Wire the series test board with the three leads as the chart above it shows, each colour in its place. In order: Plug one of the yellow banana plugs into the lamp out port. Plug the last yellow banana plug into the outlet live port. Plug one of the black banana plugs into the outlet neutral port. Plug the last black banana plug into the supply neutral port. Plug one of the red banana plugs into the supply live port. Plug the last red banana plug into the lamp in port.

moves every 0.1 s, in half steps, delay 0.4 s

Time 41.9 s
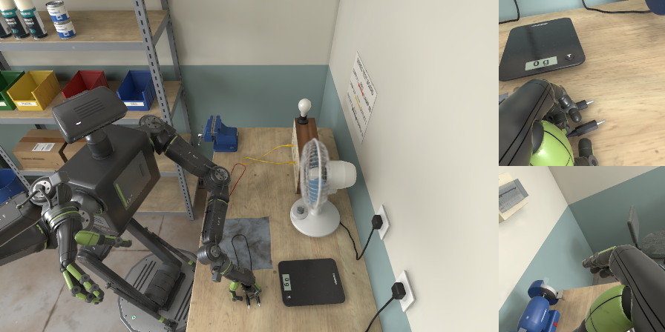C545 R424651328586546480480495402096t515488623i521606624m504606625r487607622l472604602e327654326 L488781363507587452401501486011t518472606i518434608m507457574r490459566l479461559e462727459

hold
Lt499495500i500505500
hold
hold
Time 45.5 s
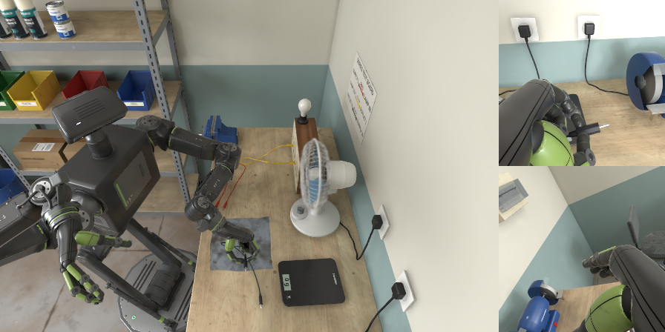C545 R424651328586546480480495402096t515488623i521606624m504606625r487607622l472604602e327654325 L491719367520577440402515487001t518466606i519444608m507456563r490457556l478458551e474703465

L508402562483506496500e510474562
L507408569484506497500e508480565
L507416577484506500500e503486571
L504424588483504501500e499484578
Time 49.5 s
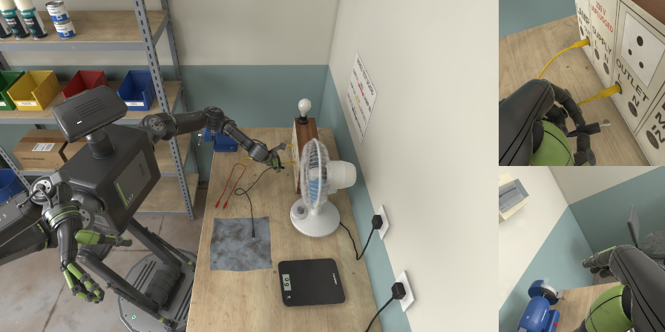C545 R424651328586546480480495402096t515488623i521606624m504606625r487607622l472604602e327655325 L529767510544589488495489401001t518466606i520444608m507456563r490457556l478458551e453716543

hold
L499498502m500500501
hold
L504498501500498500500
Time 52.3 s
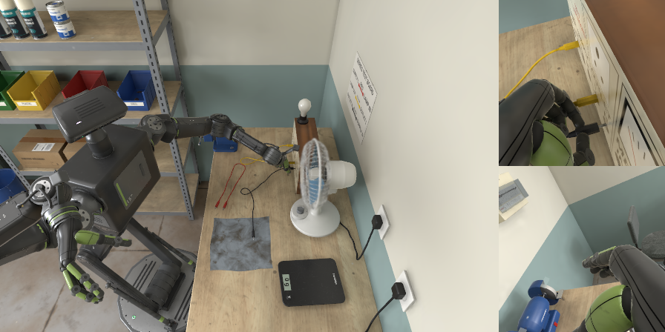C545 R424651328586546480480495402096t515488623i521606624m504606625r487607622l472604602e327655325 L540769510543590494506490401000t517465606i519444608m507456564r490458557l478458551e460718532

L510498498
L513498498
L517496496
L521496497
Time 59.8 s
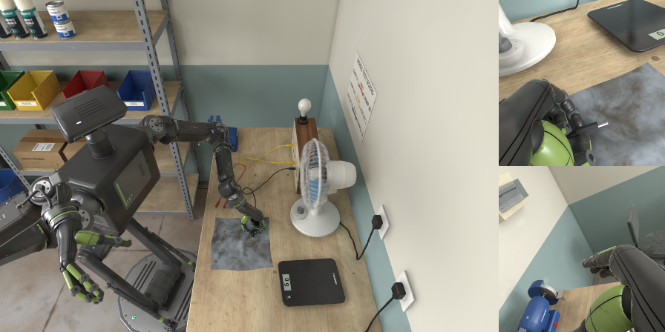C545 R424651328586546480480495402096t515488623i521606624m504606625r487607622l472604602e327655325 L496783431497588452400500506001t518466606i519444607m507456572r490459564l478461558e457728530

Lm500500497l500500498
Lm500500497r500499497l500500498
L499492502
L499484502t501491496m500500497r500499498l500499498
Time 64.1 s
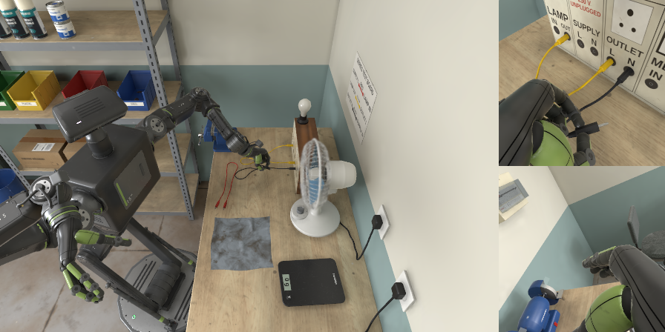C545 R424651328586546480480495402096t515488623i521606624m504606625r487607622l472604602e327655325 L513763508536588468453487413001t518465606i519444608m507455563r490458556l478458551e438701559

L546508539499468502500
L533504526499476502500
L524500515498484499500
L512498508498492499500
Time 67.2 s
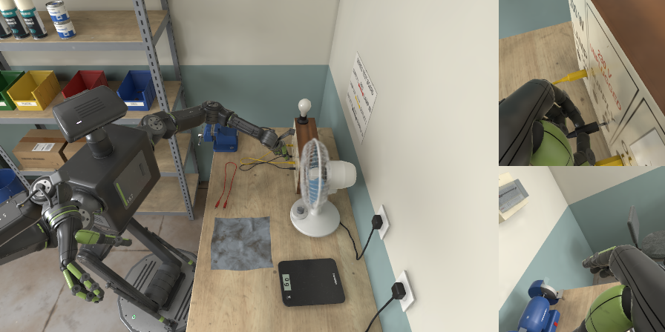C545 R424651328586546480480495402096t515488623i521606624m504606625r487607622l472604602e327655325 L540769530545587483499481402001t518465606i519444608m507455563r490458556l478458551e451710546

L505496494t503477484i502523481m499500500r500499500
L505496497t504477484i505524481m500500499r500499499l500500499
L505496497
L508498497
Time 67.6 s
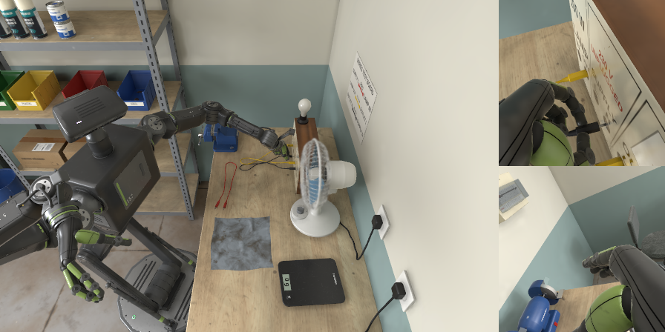C545 R424651329586546480480495402096t515488623i521606624m504606625r487607622l472604602e327655325 L540769530545588483500481402000t517464606i521443609m507455564r490458556l478458551e451711546

L511498496
L512498495
L512496492
L516496493
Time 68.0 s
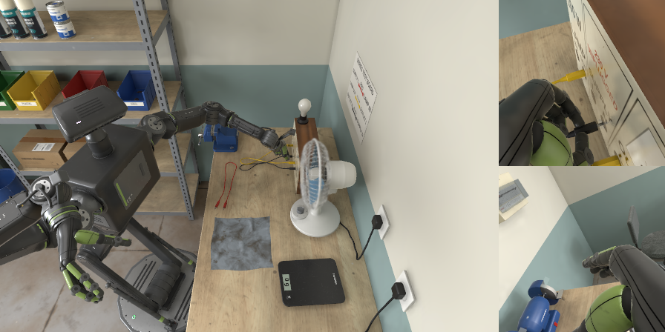C545 R424651328586546480480495402096t515488623i521606624m504606625r487607622l472604602e327655325 L541769530545588483500481402000t517464606i518443608m507455563r490457556l478458551e452711546

L519496493
L522496493
L523496491
L516496493
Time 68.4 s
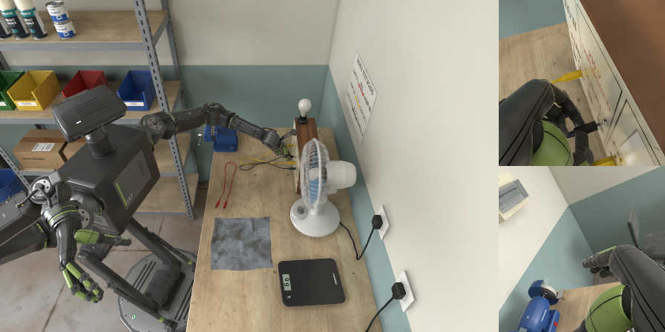C545 R424651328587546480480495402096t515488623i521606624m504606625r487607622l472604602e327655325 L542769530545588483500482402000t516463605i518443608m507455563r490457556l478458551e453712544

L510496495
L500496497
L496498499
L493498499
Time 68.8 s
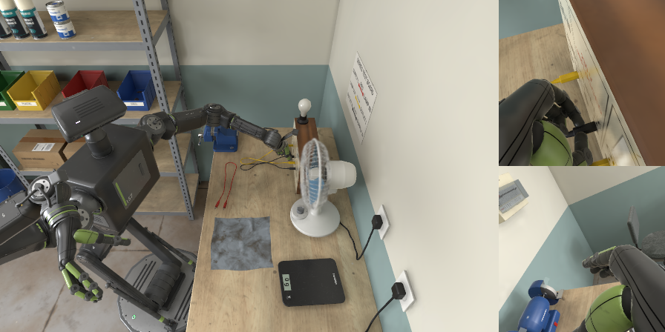C545 R423651329587546480480495402096t515488623i521606624m504606625r487607622l472604602e327655325 L544769530545588484500482402000t516463605i518443608m507455563r490457556l478458551e454712543

L493498499
hold
hold
L497498497t501487493i503513492
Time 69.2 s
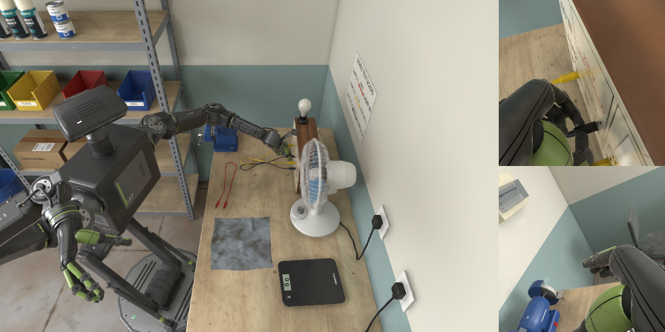C545 R424651328586546480480495402096t515488623i521606624m504606625r487607622l472604602e327655325 L543769530546587483499481402000t517464606i518443608m507455563r490457556l478458551e453712544

L498498499t499500500i500501500
L498498499t500502500i500498500
L498496499t500501500i500499500
L496488499t500502499i500498499
L490476499t500501500i500500499
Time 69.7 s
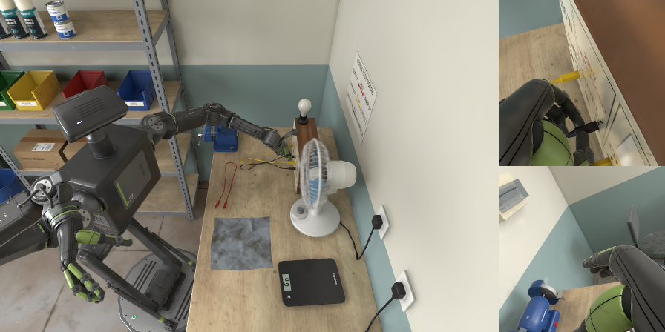C545 R424651328586546480480495402096t515488623i521606624m504606625r487607622l472604602e327655325 L543769530545587483499481402000t518464606i518443609m507455563r490457556l478458551e453711545

L479460500t500507501i499492499m500501504r500501504l500501503
L467450498500502500500t500505501m500502507
L458452488501510498500t500504500i499495500m500502508r500502507l501502506
L451462471501522498500m499500506r500500504l500501503
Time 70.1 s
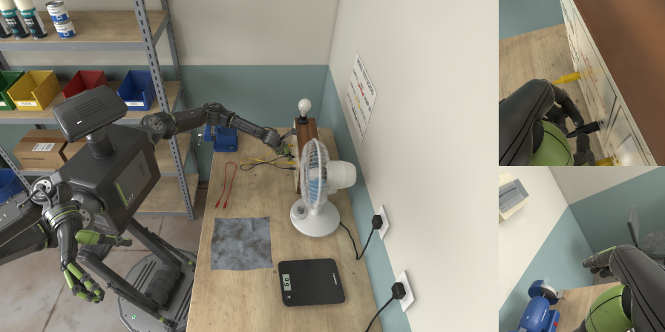C545 R424651328586546480480495402096t515488623i521606624m504606625r487607622l472604602e327655325 L543768530545588483499481402003t517466606i518440609m507455563r490457556l478458551e453711545

L441472458503534500500m499499504r500499503l500500503
L435480450504544498500m500499503r500500502l500500502
L431490446505550497500
L429496444505554497500m500500501
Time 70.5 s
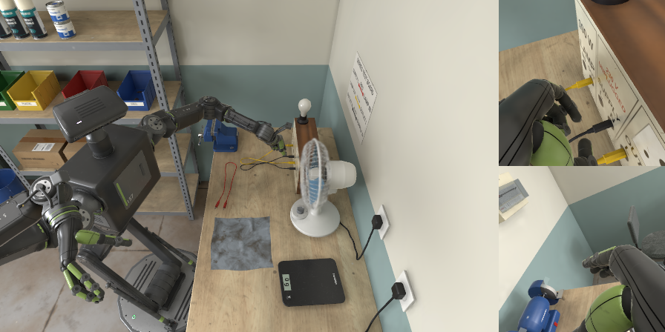C545 R424651328586546480480495402096t515488623i521606624m504606625r487607622l472604602e327655325 L535759528545587481494482402011t517472606i517434608m507457570r490459562l478460556e448707550

L430502443504554498500r500501501l501500501
L429508442504554498500
L429512442503554497500r500501501
L430514440501554496500r500500501l500501501
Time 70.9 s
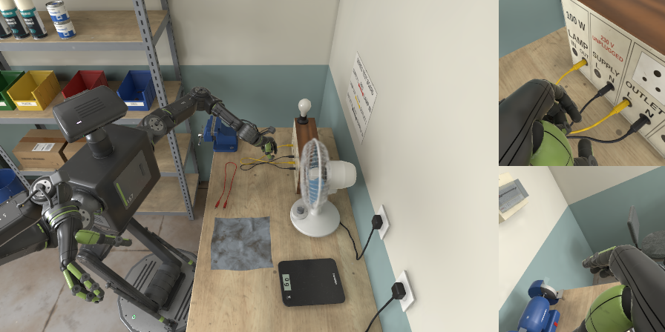C545 R424651328586546480480495402096t515488623i521606624m504606625r487607622l472604602e327655325 L521755517538587470462486409011t517472606i517434608m506456574r490459564l478460558e439700558

L429518442502554494500r500500501
L427520440504554495500
L428522443503554497500
L428524443501554496500
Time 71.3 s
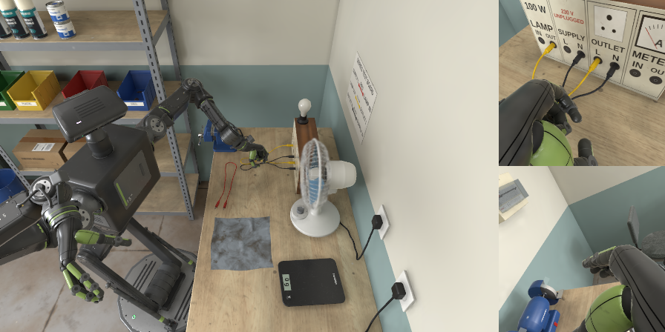C545 R424651328586546480480495402096t515488623i521606624m504606625r487607622l472604602e327655325 L505757504526588459428489431011t517472606i517434608m506457574r490460565l479460559e430692563

L426526445500552494500
L425530443500554494500
L425534446500554494500
L427536453500552494500
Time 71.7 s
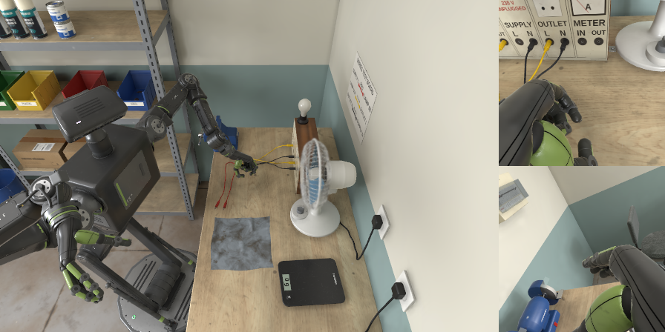C545 R424651328586546480480495402096t515488623i521606624m504606625r487607622l472604602e327655325 L488762491511588454407493465011t517472606i517434608m506457574r490460566l478461560e426687565

L433536461498550496500
L445532472500546497500
L462526483500536497500
L474518493498524499500
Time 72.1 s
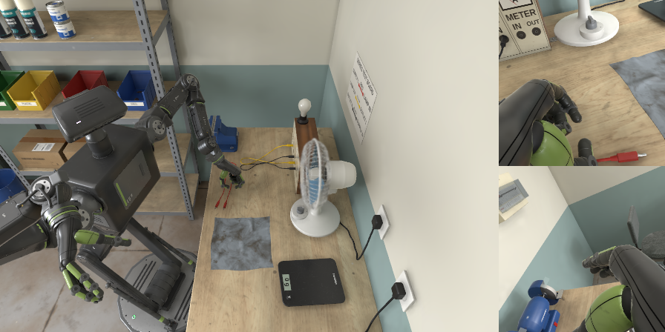C545 R424651328586546480480495402096t515488623i521606624m504606625r487607622l472604602e327655325 L469770478494588452400498509011t517472606i517434608m506457574r490460566l478461560e426688564

L487508497498512499500
L496502499500504500500
L500500500
hold
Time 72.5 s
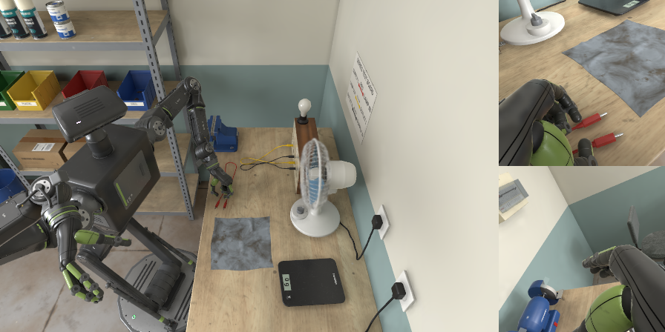C545 R424651328586546480480495402096t515488623i521606624m504606625r487607622l472604602e327655325 L460775474483588455406500535011t517472606i517434608m506457574r490460566l478461560e427691564

L500500497
L493510486
L487520478
L490520484
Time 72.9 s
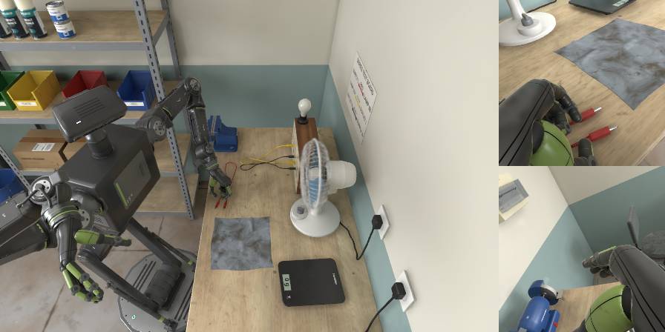C545 R424651328586546480480495402096t515488623i521606624m504606625r487607622l472604602e327655325 L458776474482588455408500538011t517472606i517434608m506457574r490460566l478461560e427691564

L495516493499498502500
L494508500
L492504503
L489506506
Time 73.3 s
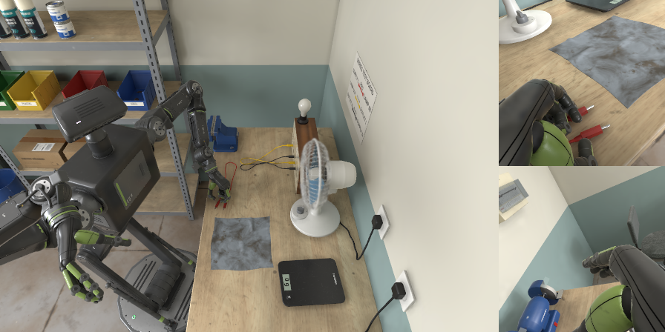C545 R424651328586546480480495402096t515488623i521606624m504606625r487607622l472604602e327655325 L456779471482587455408500538011t517472606i517434608m506457574r490460566l478461560e429694563

L489508506
L493514505502500501500
L499518502
L502516501t500495500i500504500
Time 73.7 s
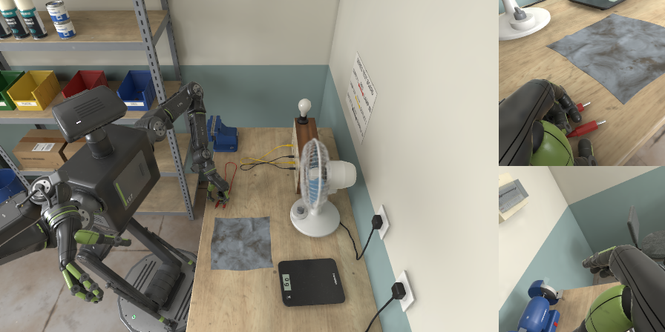C545 R424651328586546480480495402096t515488623i521606624m504606625r487607622l472604602e327655325 L455781471482587454407500537011t517472606i517434608m506457574r490460566l478461560e429696563

hold
Li501505500
Li500505500
Lt499498501
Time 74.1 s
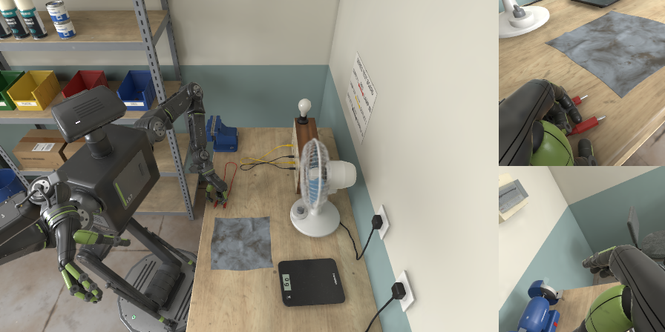C545 R423651328587546480480495402096t515488623i521606624m504606625r487607622l472604602e327655325 L454783471482587455407501537011t518472606i517435608m506457574r490460566l478461560e429697563

Li500504500
Lt499497500i500502500
Lt499500499
Lt500496498i501504498m500500498r500500498l501499498
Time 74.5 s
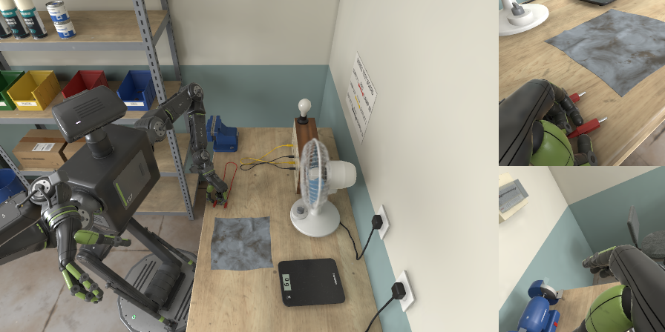C545 R424651328586546480480495402096t515488623i521606624m504606625r487607622l472604602e327655325 L454783471482587455407500538003t518467606i518441607m506457574r490460566l478461560e429697563

Lt500493496i501508496m500500497r500500497
Lt500492497m500500497l501500497
L500504503t500492497i501508497m500500497r500500497l501500497
Lm500500497r500500497
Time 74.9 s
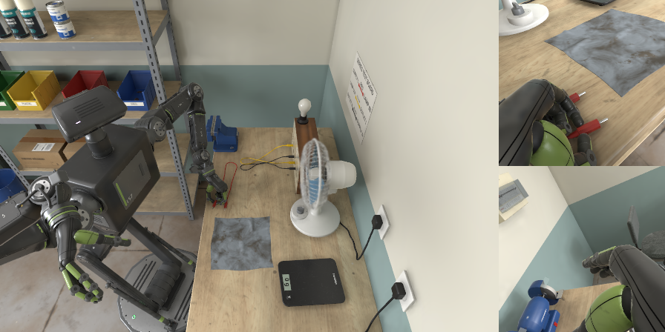C545 R424651328586546480480495402096t515488623i521606624m504606625r487607622l472604602e327655325 L454783471482587455407500538002t518467606i518442607m506457574r490460566l478461560e429697563

Li502508496m500500497r500500497l500500498
Lm500500497r500500497l500500498
L500502503
L500494500i501509496m500500497r500499497l500499498
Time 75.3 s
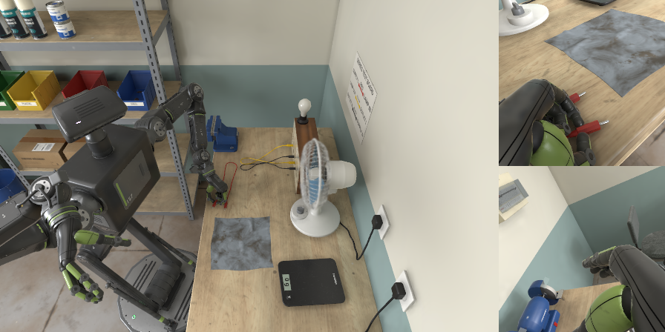C545 R424651328586546480480495402096t515488623i521606624m504606625r487607622l472604602e327655325 L454783471482587455407500538000t518465605i519443607m506457570r490460562l479461556e429697563

L501484498
L503474497498500499500t501494497i500507496m500500497l500499498
L504468501498498499500t501497499i500504498m500499498r499499498
L519466511500492500500l500499499
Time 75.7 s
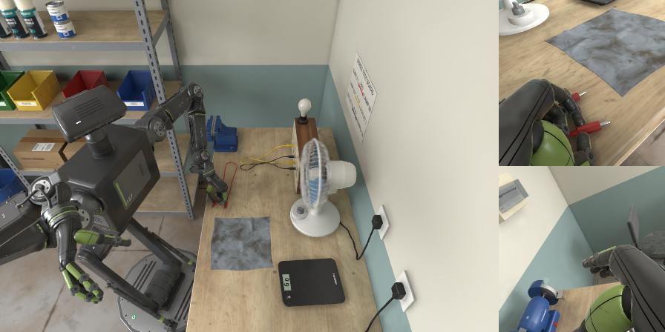C545 R424651328586546480480495402096t515488623i521606624m504606625r487607622l472604602e327655325 L454783471482587455407500538000t518465605i520443607m506457566r490460559l479460554e429697563

L539462523500486500500t501497499r499498499
L549458532500478500500
L555452537500470500500r500499500e475464508
L558450540500464500500
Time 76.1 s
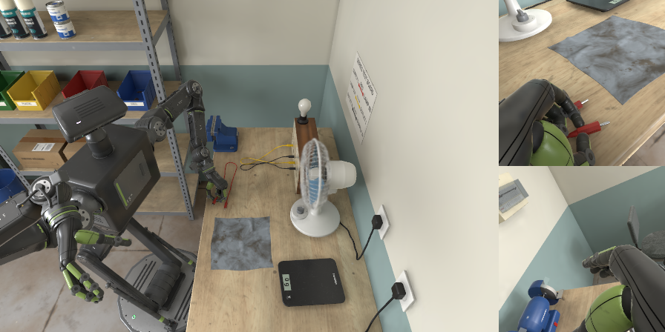C545 R424651328586546480480495402096t515488623i521606624m504606625r487607622l472604602e327655325 L455778472483587454407500536001t518465606i519443608m506456563r490459557l479459552e428694564

L558450540498462499500
L560454541497462500500
L561454542497462500500
L563458543497462500500
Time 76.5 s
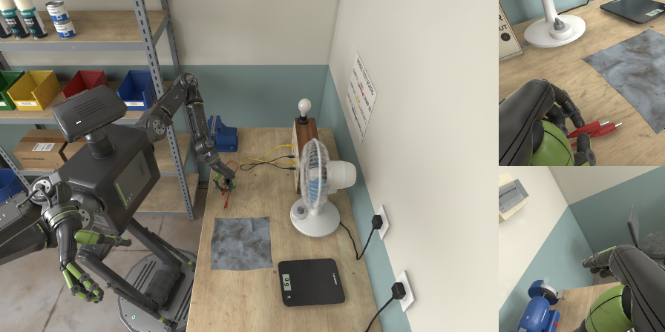C545 R424651328586546480480495402096t515488623i521606624m504606625r487607622l472604602e327655325 L466768479492587452402500518001t518466606i519443608m506456563r490457556l478459551e424686565

L563462546497462500500
L563470549496462502500
L562478551496462502500
L559488554496464505500
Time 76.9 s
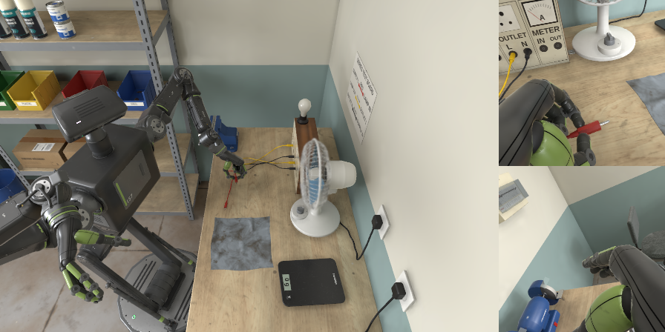C545 R424651328586546480480495402096t515488623i521606624m504606625r487607622l472604602e327655325 L480759488505587450401500489001t518466606i519443608m506456563r490457556l478459551e420680566

L555496555498464506500
L551504557498462506500
L548510557498462506500
L544516556498462506500
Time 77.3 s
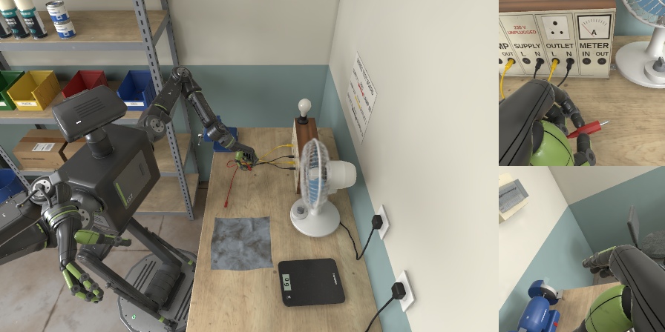C545 R424651328586546480480495402096t515488623i521606624m504606625r487607622l472604602e327655325 L494753498518585451408498462001t518466606i519443608m506456563r490457556l478459551e419679566

L540520555498462509500
L538524554498462509500
L538526551498462506500
L538528548498462506500
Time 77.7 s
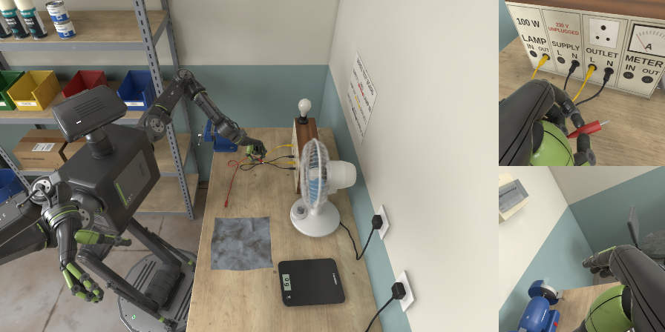C545 R424651328586546480480495402096t515488623i521606624m504606625r487607622l472604602e327655325 L506755511527586456422493438001t518466606i519443608m506456563r490457556l478459551e422682566

L536526547499462507500
L537526545499462507500
L539524541498462506500
L540522540497462503500t501495498
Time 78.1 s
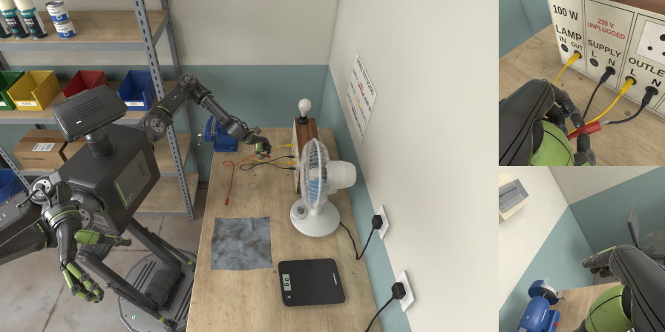C545 R424651328586546480480495402096t515488623i521606624m504606625r487607622l472604602e327655325 L515760523534586463443487419001t518466606i519443608m506456563r490457556l478459551e427688564

L540520537497462503500t501497499
L535514530497464503500t501496499
L530508520499468502500
L520504514500476500500
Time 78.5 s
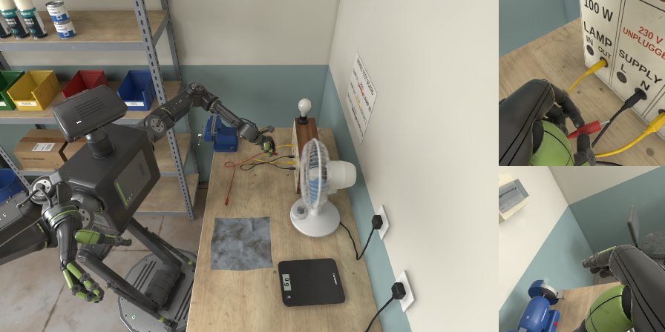C545 R424651328586546480480495402096t515488623i521606624m504606625r487607622l472604602e327655325 L523766533539588472469483406001t518466606i519443608m506456563r490457556l478459551e434696561

L510500506500482500500
L503496503t501496498
hold
hold
